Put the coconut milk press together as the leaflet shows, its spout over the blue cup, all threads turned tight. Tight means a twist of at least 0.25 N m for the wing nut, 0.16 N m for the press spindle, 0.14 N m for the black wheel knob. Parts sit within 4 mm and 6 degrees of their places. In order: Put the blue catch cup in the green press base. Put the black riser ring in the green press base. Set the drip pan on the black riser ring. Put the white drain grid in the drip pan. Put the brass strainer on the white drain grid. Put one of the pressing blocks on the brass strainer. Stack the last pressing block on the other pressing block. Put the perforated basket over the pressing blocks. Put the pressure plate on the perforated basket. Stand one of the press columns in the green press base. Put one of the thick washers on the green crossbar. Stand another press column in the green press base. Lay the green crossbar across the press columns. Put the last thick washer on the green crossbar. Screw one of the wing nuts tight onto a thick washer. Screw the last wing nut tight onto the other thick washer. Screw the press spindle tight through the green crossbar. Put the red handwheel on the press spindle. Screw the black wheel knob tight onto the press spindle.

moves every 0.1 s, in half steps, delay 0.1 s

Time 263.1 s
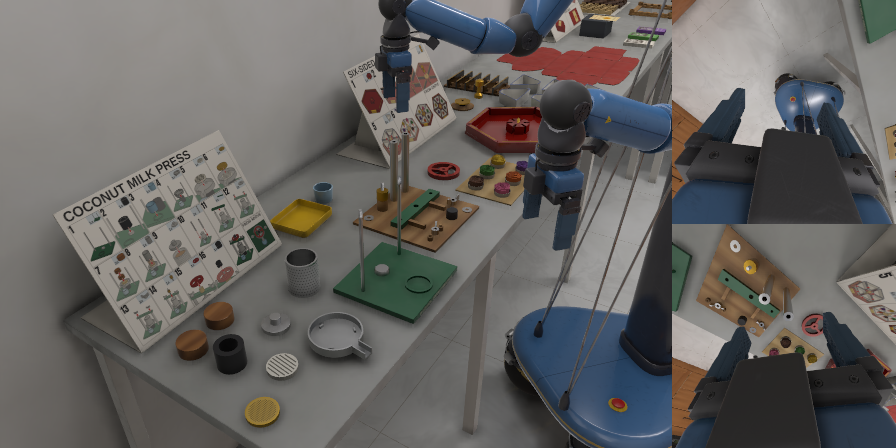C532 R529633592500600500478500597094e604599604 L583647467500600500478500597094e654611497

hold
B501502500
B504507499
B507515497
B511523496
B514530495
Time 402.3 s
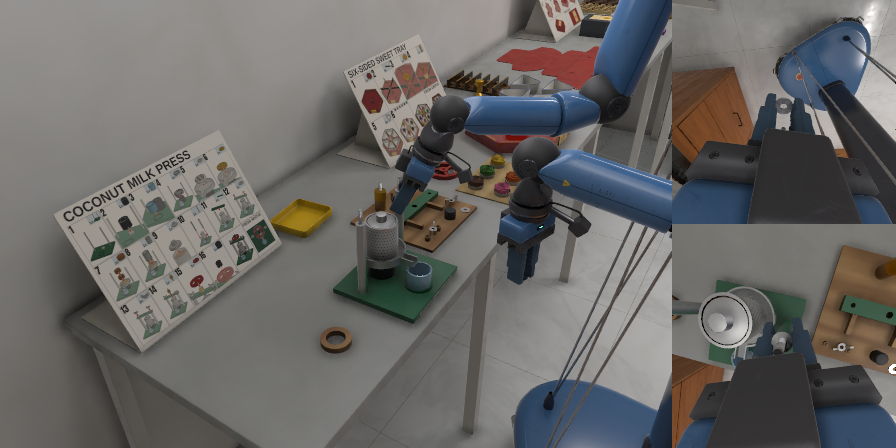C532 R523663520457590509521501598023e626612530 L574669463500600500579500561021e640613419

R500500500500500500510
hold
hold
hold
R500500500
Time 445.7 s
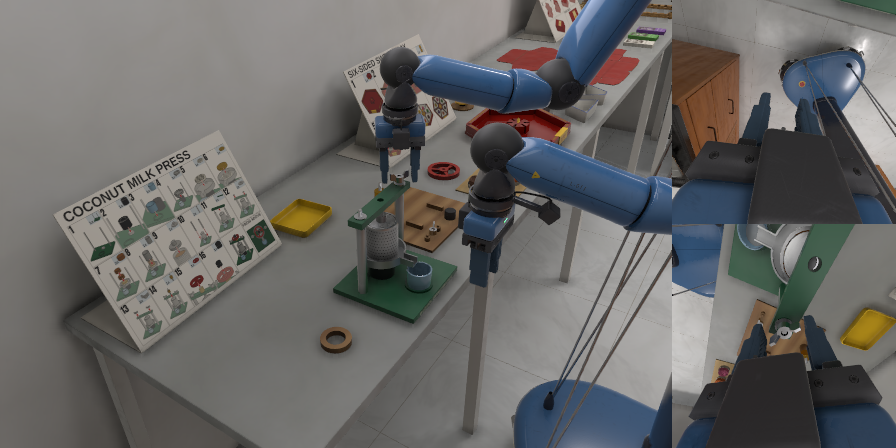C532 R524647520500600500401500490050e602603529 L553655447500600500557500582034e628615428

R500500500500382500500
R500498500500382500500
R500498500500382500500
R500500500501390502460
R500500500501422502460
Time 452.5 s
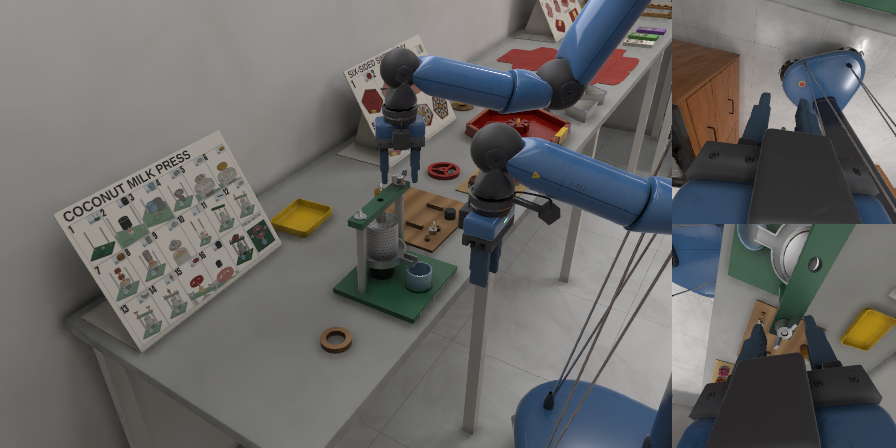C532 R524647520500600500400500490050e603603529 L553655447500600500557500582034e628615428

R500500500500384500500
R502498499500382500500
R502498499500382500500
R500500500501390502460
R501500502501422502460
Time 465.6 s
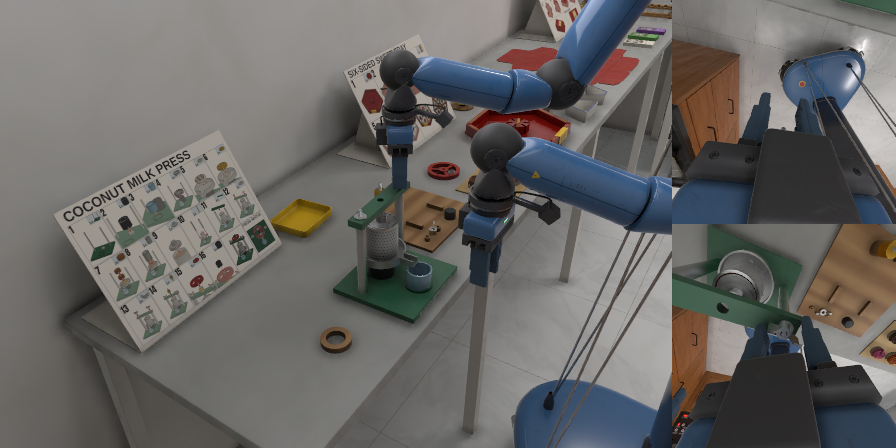C532 R524648520500600500506500600036e602603529 L553655447500600500557500582034e628615428

hold
R503500501
hold
hold
R503500501500530500500
R503500501500558500500
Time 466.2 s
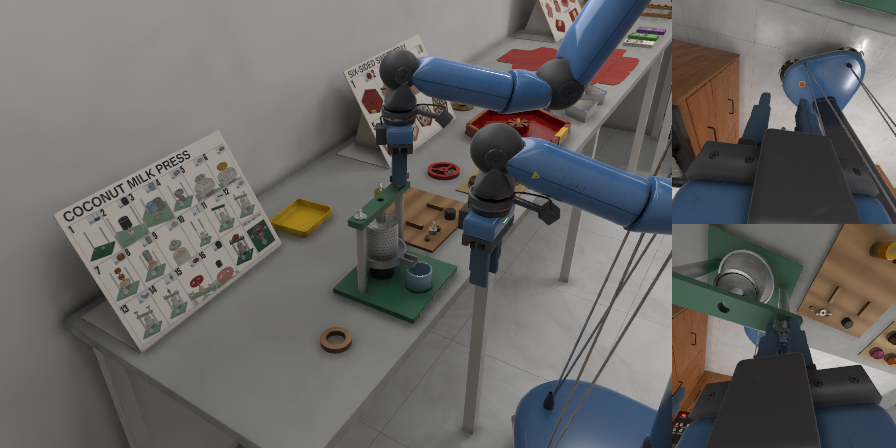C532 R524647520500600500505500600016e602603529 L553655447500600500557500582034e628615428

R503500501500566500500
R503500501500568500500
R503500501500568500500
R503500501500568500500
R503500501500570500500
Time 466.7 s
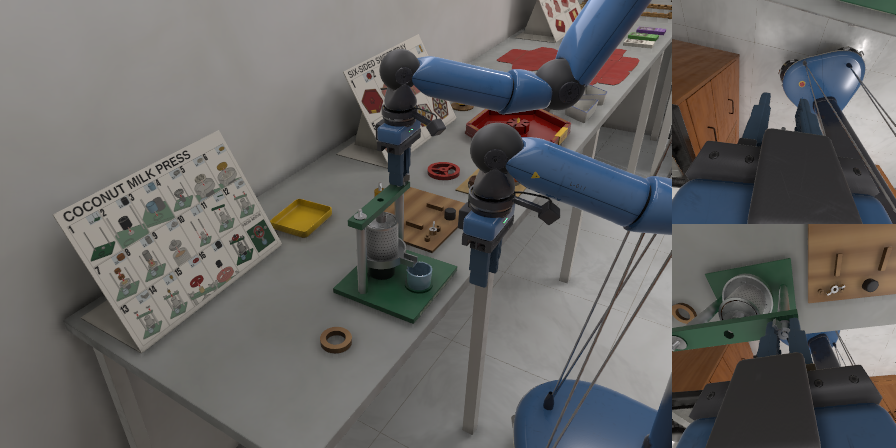C532 R524647520500600500559500581016e603603529 L553655447500600500557500582034e628615428

R503500501500568500500
R500500500500488500500
hold
hold
hold
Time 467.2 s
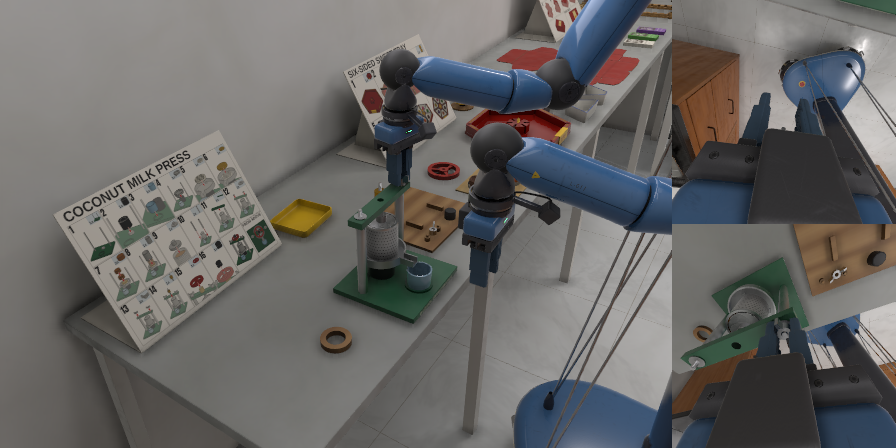C532 R524647520500600500574500567017e603603529 L553655447500600500557500582034e628615428

hold
R502498499500526500500
R502498499500554500500
R500498500500564500500
R500498500500566500500
R500500500500480500500
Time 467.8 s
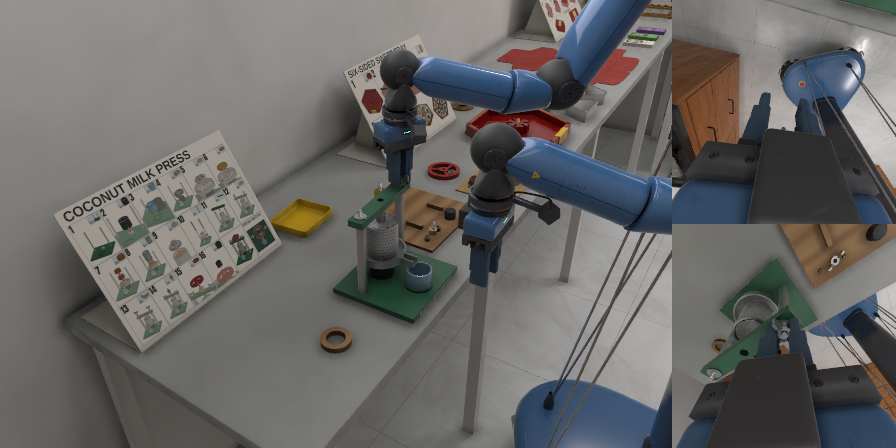C532 R524647520500600500590500543016e603603529 L553655447500600500557500582034e628615428

hold
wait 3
R502500499500498500512
hold
hold
hold
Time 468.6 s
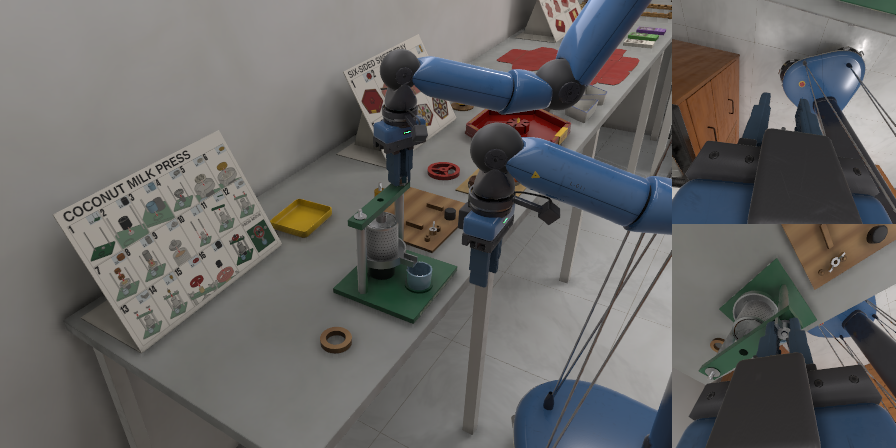C532 R524647520499600500587500550016e603603529 L553655447500600500557500582034e628615428

hold
R500498500500498500500
hold
hold
hold
R500492500
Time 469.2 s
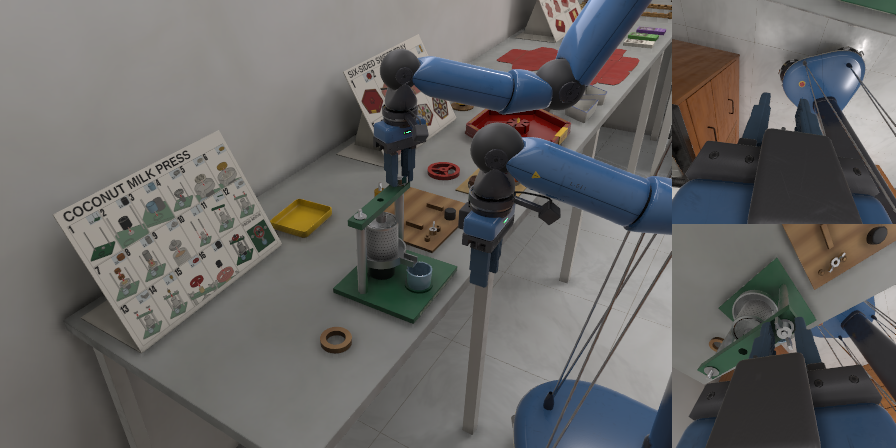C532 R524647520500600500586500551028e603603529 L553655447500600500557500582034e628615428

R500482500
R504468503501492502500
R507458505500482504500
R517462516500464509500
R526474527499448512500
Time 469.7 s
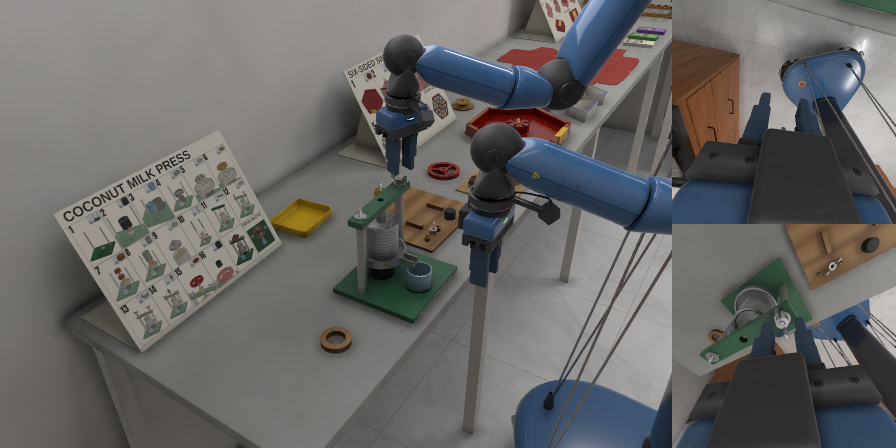C532 R525640521497600500580503559028e603603529 L553655447500600500557500582034e628615428

R534496534500440509500
R538518537503436505500
R536538538504436503500
R533554535504436500500
R531568532506436499500
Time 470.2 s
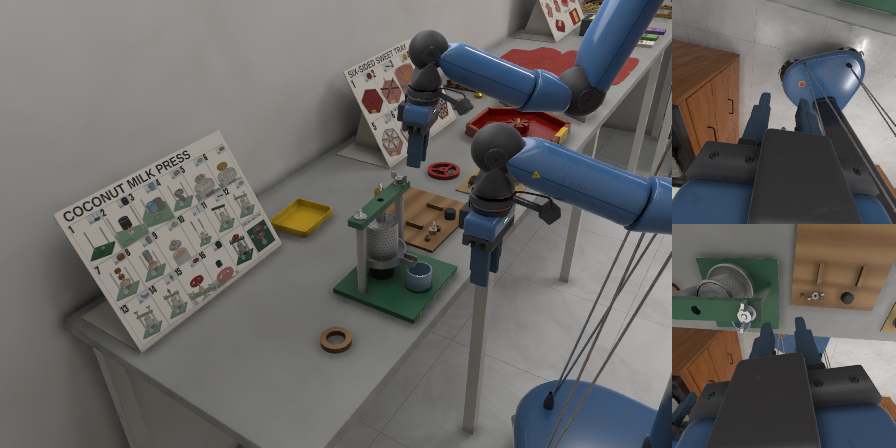C532 R535644531491600497534506594028e615609533 L553655447500600500557500582034e628615428

R529574528505436497500
R526578525505436496500
R523580524505436496500
R523580524505438497500
R521578521505438497500
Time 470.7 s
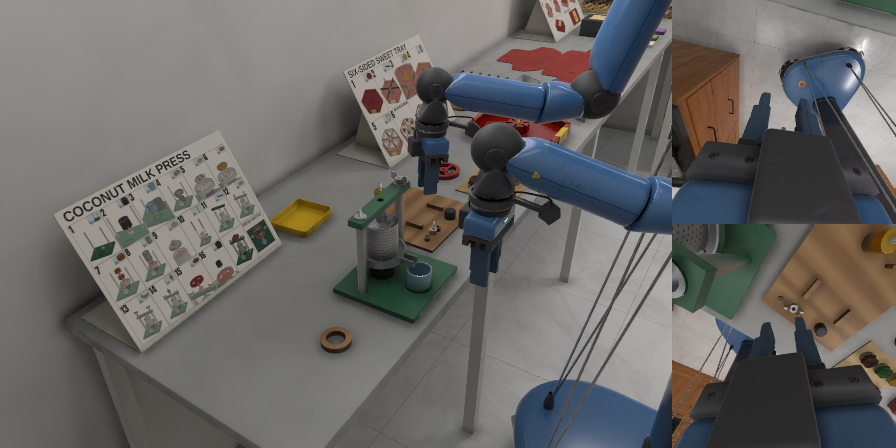C532 R542665538496600498474501596028e623612535 L553655447500600500557500582034e628615428

R517570516504442498500
R513558514503450496500
R510546511503460496500
R506534508502470499500
R504522505502478499500
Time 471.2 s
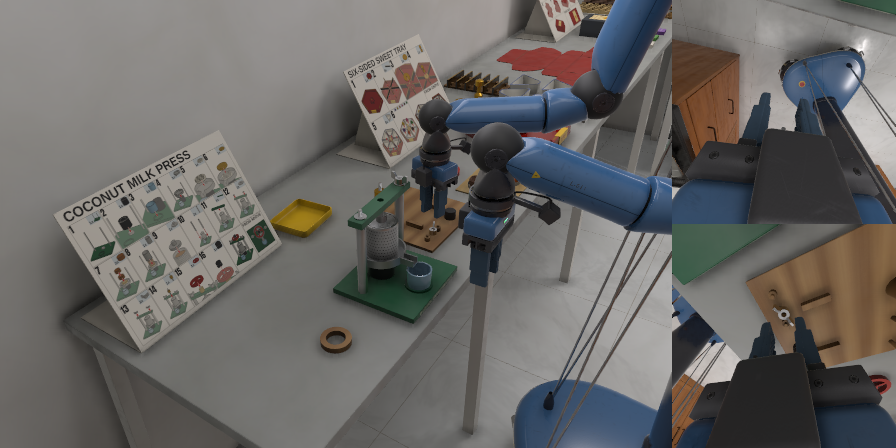C532 R546682542500600500433500574028e625612536 L553655447500600500557500582034e628615428

R503514501502486499500
hold
hold
hold
R500512500
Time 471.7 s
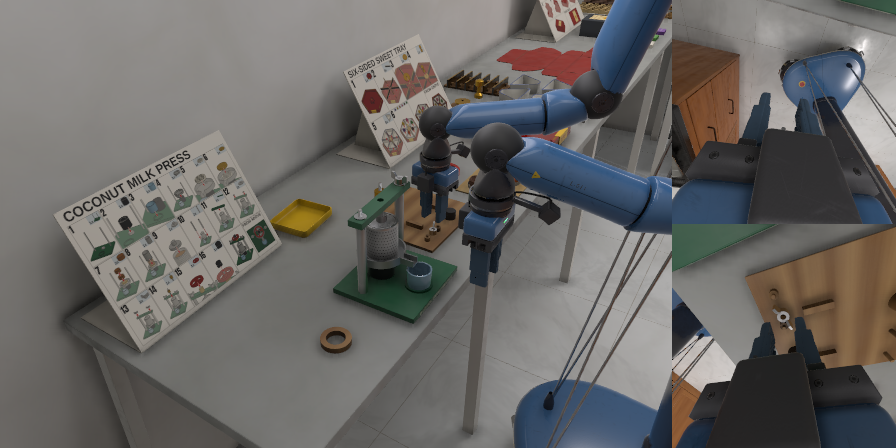C532 R546685543500600500426500568028e624612536 L553655447500600500557500582034e628615428

R499526498
R499536498
R502540499
R502532499
R500520500
